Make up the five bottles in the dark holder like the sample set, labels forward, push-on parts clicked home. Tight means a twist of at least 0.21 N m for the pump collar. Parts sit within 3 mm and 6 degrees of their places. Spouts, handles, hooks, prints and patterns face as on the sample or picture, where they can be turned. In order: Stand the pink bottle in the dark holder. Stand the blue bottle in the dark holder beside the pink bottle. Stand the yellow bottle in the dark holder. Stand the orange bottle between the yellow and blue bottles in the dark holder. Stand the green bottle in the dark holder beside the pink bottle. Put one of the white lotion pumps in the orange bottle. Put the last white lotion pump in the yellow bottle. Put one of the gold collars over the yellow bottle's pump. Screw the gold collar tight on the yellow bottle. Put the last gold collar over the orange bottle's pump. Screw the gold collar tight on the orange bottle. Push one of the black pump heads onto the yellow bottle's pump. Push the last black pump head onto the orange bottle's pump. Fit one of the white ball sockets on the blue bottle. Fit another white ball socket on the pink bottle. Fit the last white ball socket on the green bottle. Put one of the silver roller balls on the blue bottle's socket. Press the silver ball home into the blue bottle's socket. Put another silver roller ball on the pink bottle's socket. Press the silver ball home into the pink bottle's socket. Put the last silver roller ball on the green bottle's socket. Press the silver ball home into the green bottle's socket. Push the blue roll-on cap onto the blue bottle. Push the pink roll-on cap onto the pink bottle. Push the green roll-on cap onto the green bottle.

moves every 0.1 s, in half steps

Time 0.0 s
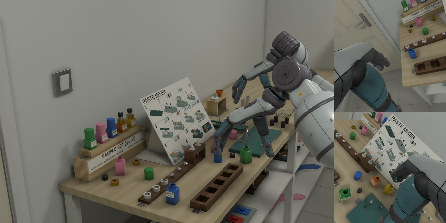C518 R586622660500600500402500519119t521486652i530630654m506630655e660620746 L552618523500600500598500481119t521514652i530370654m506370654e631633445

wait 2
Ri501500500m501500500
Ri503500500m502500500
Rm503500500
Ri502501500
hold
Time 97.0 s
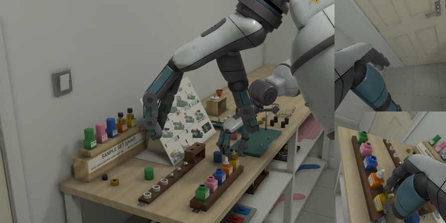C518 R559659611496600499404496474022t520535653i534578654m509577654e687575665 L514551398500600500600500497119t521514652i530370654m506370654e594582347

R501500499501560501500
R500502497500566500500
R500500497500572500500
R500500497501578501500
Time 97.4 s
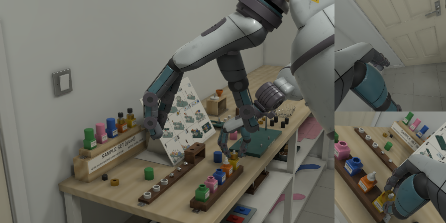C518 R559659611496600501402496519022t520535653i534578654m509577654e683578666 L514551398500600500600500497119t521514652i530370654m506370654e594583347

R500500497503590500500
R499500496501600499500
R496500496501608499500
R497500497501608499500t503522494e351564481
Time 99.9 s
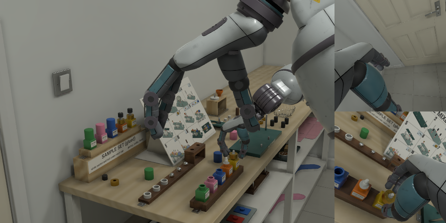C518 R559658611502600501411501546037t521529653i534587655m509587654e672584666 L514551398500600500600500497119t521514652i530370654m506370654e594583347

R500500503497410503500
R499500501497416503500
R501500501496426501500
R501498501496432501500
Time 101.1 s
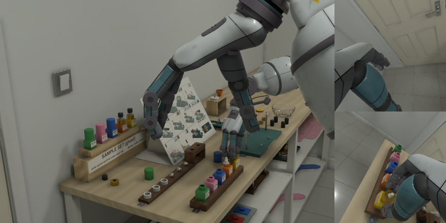C518 R559658611500600500449500414037t521529653i534587655m509587654e676582666 L514551398500600500600500497119t521514652i530370654m506370654e594583347

R499500499499404499500
R499500499500394497500t500503500i500498500m500498500
R497500497500390497500t500506500i500495500m500495500
R497502497500396497500i500495500
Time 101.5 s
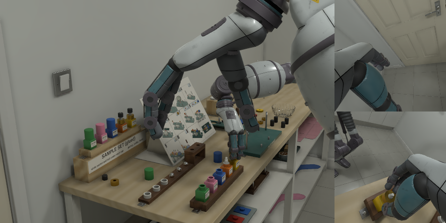C518 R559658611499600499520499402030t521533653i534583655m509584654e658591665 L514551398500600500600500497119t521514652i530370654m506370654e594583347

R497500500501418499500t500505500i500495500m500495500e412530483
R499500499503444497500t500505500i500495500m500495500
R501498499503472497500t500500499i500499500m500495500
R503502500503494497500t500506498i499497499m500498499
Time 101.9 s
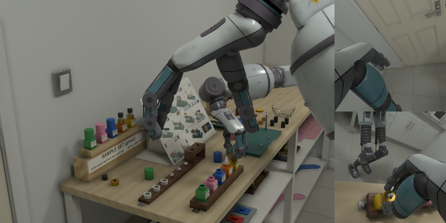C518 R558658611500600500551500414025t522534654i534580655m509580655e646595663 L514551398500600500600500497119t521514652i530370654m506370654e594582347

R501500501501520499500t501516496i499493498m499496498
R500500500500544500500t502522494i498491497m499493496
R501500501500574500500t502518495m499493497
R501500501500596500500t502518495i498490497m500492497
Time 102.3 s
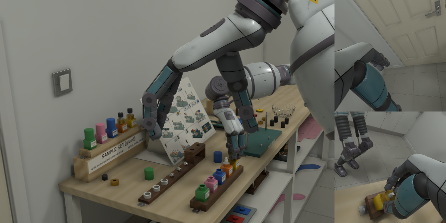C518 R558659611501600501516501401022t521537653i533580654m509579654e653593664 L514551398500600500600500497119t521514652i530370654m506370654e594582347

R503498500499610501500t503520494i499489497m500491497
R503498500500610503500t503522493
R503500500500600503500
R501498499498588504500m499491496e578462500
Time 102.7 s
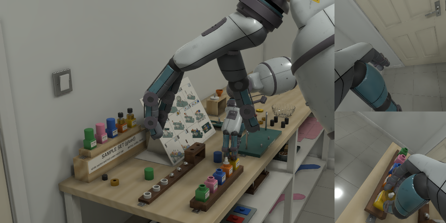C518 R559659611502600501447502415022t520538653i534580654m509580654e672583666 L514551398500600500600500497119t521514652i530370654m506370654e594582347

R501498501498580504500
R501500501498572504500
R503500500499566501500
R501500499499564501500
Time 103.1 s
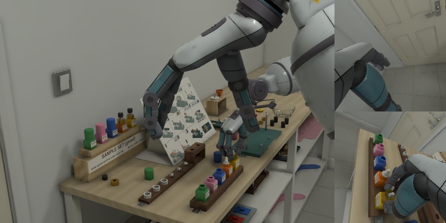C518 R559659611502600500413501451022t520538653i535580654m508579654e682578666 L514551398500600500600500497119t521514652i530370654m506370654e594583347

R500500497501564501500
R501498499501562501500
R500498500501562501500e503506500
R500500500501564501500
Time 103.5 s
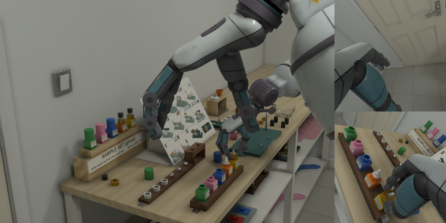C518 R559659611501600499400501494022t520538653i535580654m508579654e684576665 L514551398500600500600500497119t521514652i530370654m506370654e594583347

R499500499501570501500i497488497
R500498500501576501500
R499498499503586500500
R499500499503598500500
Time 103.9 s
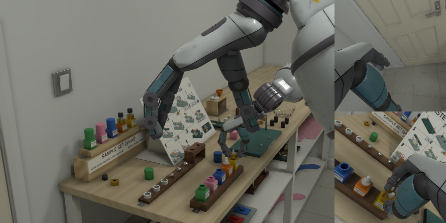C518 R559659611500600499412501548022t520538653i533580655m508579654e677581666 L514551398500600500600500497119t521514652i530370654m506370654e594583347

R499500499501606499500
R499502499501610499500
R500500497503600497500e371558482
R500500497504576496500
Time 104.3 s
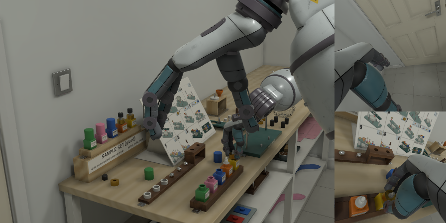C518 R559659610498600498465501594022t520538653i533580655m508579654e655593665 L514551398500600500600500497119t521514652i530370654m506370654e594583347

R499498499504550496500
hold
hold
hold
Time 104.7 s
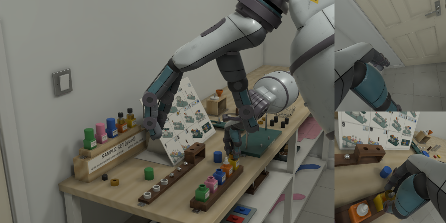C518 R559659610500600500480500598022t520538653i533580655m508579654e647596663 L514551398500600500600500497119t521514652i530370654m506370654e594583347

hold
Rt502513497i499492498m500495499
Rt500502500i500499500m500499500
R500500500500502500500t500499500i500501500m500500499
Rm500501500
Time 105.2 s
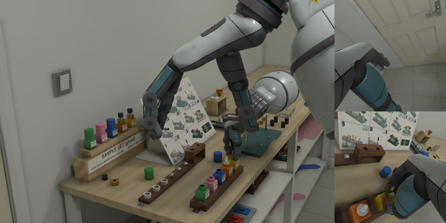C518 R559659610500600500480500598025t520535653i534581655m508580654e647596663 L514551398500600500600500497119t521514652i530370654m506370654e594583347

Rt500500499i500501500m500501500
Ri500501500m500501500
Rt500497500i500504500m500504500
Rt501494500i500506499m500506500
Ri500504499
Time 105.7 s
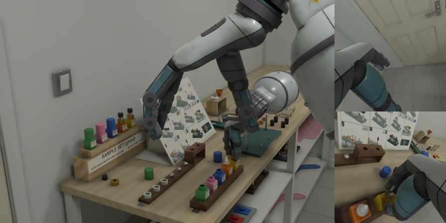C518 R559659610500600500481500598032t520532653i534585655m508585654e646596663 L514551398500600500600500497119t521514652i530370654m506370654e594583347

Rm501502500
R500500500500492500500
R500500500500474500500
R501500501500448500500
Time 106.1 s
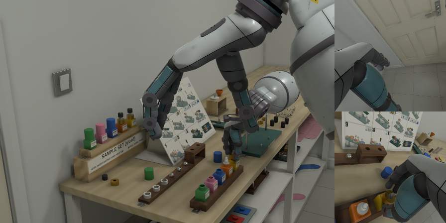C518 R559659610500600500473500596037t521529653i534587654m509587654e648596663 L514551398500600500600500497119t521514652i530370654m506370654e594583347

R503500503500422500500
R504498502500400500500
R504498502499390501500
R501498501497392503500
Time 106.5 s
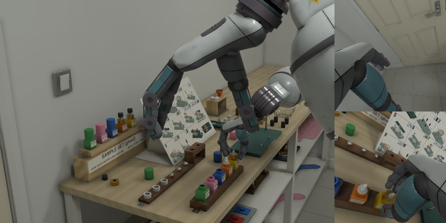C518 R559659610502600501421501561037t521529653i534587654m509587654e669586666 L514551398500600500600500497119t521514652i530370654m506370654e594583347

R501498501497404503500
R500498503496414501500
R500500503497422500500
R498500504497430503500
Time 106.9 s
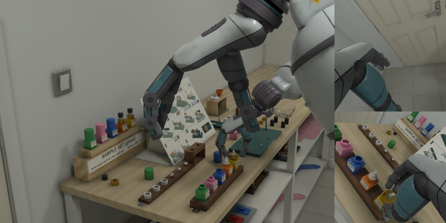C518 R559659610502600501400502510037t521529653i534587654m509587654e683578665 L514551398500600500600500497119t521514652i530370654m506370654e594583347

R500500503497436503500
R500500503497440500500
R499500501497440500500
R497500500497440500500
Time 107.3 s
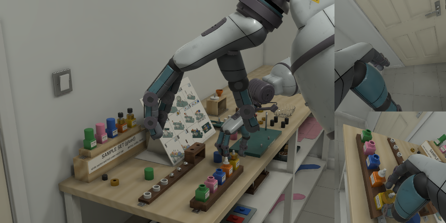C518 R559659611501600501408501460037t521529653i534587654m509587654e684576665 L514551398500600500600500497119t521514652i530370654m506370654e594583347

R499500501497440500500
R499500501499436499500
R497498500500430500500
R497498500499424499500
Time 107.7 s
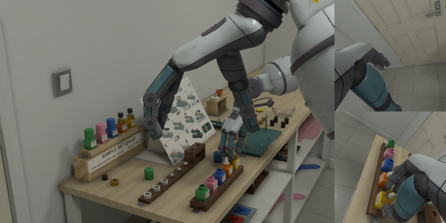C518 R559659611500600501435500424037t521529653i534587654m509587654e678580666 L514551398500600500600500497119t521514652i530370654m506370654e594583347

R497500500499416499500
R499502499500402497500
R499502499500394497500t500502500i500499500m500498500
R497500497500390497500t500504500i500496500m500496500
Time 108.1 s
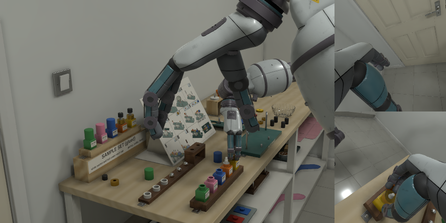C518 R559659611499600500495500400037t521530653i534587654m509586654e662589666 L514551398500600500600500497119t521514652i530370654m506370654e594583347

R497500497500400497500m500496500e395548482
R499500499502424496500i500496500m500496500
R500498500503450497500t500502500i500496500m500496500
R501500501503476497500t500502500m500496500
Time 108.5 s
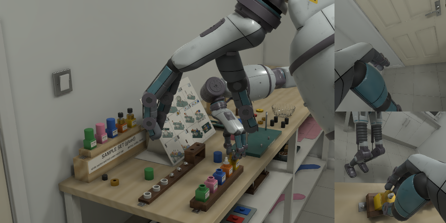C518 R558659611500600499549499413028t521533653i534582654m509581654e647597663 L514551398500600500600500497119t521514652i530370654m506370654e594583347

R500500500503500497500t500503500i500496500m500496500
R500502500501526499500t500498500i500496500m500501500
R501502501500550500500t500501500i499500500m500499500
R503500503500580500500t501510498i499497499m500495498
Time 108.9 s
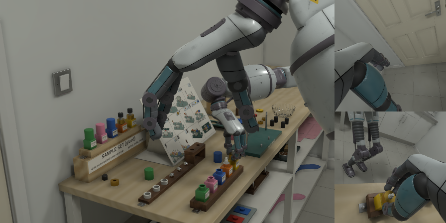C518 R558659611501600500536500407027t521532653i534579655m509580654e650596664 L514551398500600500600500497119t521514652i530370654m506370654e594583347

R503500503500600500500t502520495i499493498m499491497
R501498501499610501500t503522494i499490497m499489496
R501498501500608503500
R503498500500598503500t503521494i498489497m500489496
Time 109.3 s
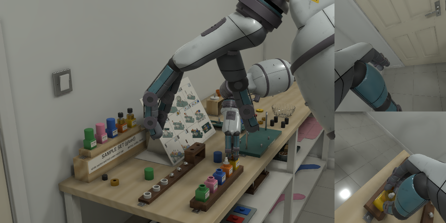C518 R559659611502600501465502406022t521536652i534579654m509578654e669585666 L514551398500600500600500497119t521514652i530370654m506370654e594583347

R503498500498588504500e577454498
R501498501498578504500
R501498501500570503500
R503498500500564503500
